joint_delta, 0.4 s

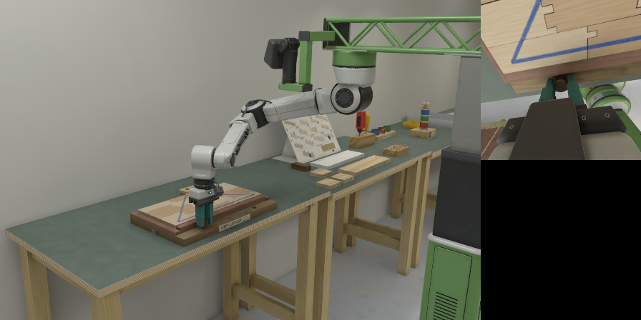R joints -9 77 -110 107 71 -75 118, 611 413 51, 0 0 -100, 4 -100 0, 27. Torso joints 504. Base. Camera -535 1408 677, 68 -69 -26, -71 -70 1

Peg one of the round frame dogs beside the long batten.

R499495497494496503497511 B500500500
